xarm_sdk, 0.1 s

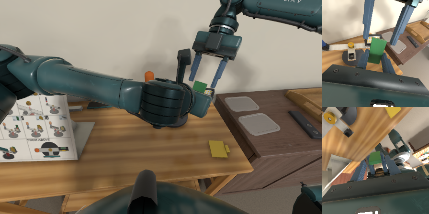R 422 -162 293, -38 31 -87, -64 -76 0, 56. L 397 -140 254, 66 -56 -51, -64 -77 0, 35. Base. Head -6 43. Camera 112 -8 488, 73 -7 -68, -10 -100 0
right.set_servo_cartesian([422.1, -161.9, 292.9, 179.8, 29.5, -40.3])
right.set_gripper_position(430)
left.set_servo_cartesian([397.4, -140.1, 253.9, 179.8, -59.6, -39.8])
left.set_gripper_position(271)
base.move(0.0, 0.0, 0.0)
head.move(-5.6, 43.0)

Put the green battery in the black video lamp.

right.set_servo_cartesian([419.3, -159.6, 285.9, 179.9, 29.5, -40.2])
right.set_gripper_position(385)
left.set_servo_cartesian([397.3, -140.3, 254.0, 179.8, -59.6, -39.8])
left.set_gripper_position(2)
base.move(0.0, -0.1, 0.0)
head.move(-5.5, 43.0)
